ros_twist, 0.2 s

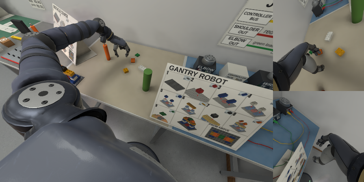R 484 -259 327, -2 -1 -100, 20 -98 1, 46, tips 15 16 124, 23 77 125, 6 77 126, -10 40 66, -22 39 60. L 541 497 85, 0 -1 -100, -73 69 0, 45, tips 15 -17 124, 24 -77 125, 7 -77 125, -10 -40 66, -21 -39 60. Base. Head 37 56. Camera 107 43 557, 44 33 -83, 60 -80 0

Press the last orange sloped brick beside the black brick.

right_twist: {linear: {x: 0.000, y: 0.000, z: 0.000}, angular: {x: 0.00, y: 0.00, z: 0.00}}
right_gripper: {position: 0.046}
right_thumb: {thumb_x: 0.000, thumb_y: 0.000, thumb_z: 0.000}
right_index: {index_x: 0.000, index_y: 0.000, index_z: 0.000}
right_middle: {middle_x: 0.000, middle_y: 0.000, middle_z: 0.000}
right_ring: {ring_x: 0.000, ring_y: 0.000, ring_z: 0.000}
right_little: {little_x: 0.000, little_y: 0.000, little_z: 0.000}
left_twist: {linear: {x: 0.187, y: -0.111, z: -0.055}, angular: {x: -0.02, y: 0.02, z: -0.47}}
left_gripper: {position: 0.046}
left_thumb: {thumb_x: 0.000, thumb_y: 0.000, thumb_z: 0.000}
left_index: {index_x: 0.000, index_y: 0.000, index_z: 0.000}
left_middle: {middle_x: 0.000, middle_y: 0.000, middle_z: 0.000}
left_ring: {ring_x: 0.000, ring_y: 0.000, ring_z: 0.000}
left_little: {little_x: 0.000, little_y: 0.000, little_z: 0.000}
cmd_vel: {linear: {x: 0.000, y: 0.000}, angular: {z: 0.00}}
head: {pan: 0.00, tilt: 0.00}
